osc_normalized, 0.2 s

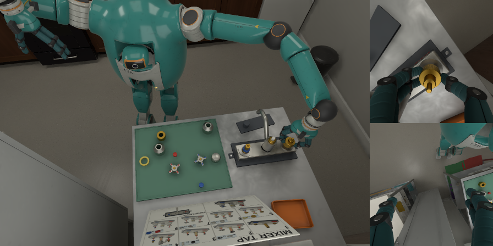R 289 -247 389, 0 0 -100, 0 100 0, 126, tips 0 -75 146, 12 74 147, -12 74 147. L 370 687 77, 0 -3 -100, 45 89 -3, 30, tips 0 23 145, 12 -24 146, -12 -24 146. Base. Camera 795 306 877, -50 -7 -86, -13 99 -1

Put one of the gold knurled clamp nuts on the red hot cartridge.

[0.000, 0.000, 0.000, 0.000, 0.000, 0.000, -1.00, 0.000, 0.000, 0.000, 0.000, 0.000, 0.000, 0.000, 0.000, 0.000, 0.003, -0.002, 0.002, 0.003, 0.002, -0.675, 0.75, 0.000, 0.000, 0.000, 0.000, 0.000, 0.000, 0.000, 0.000, 0.000, 0.000, 0.000, 0.000]
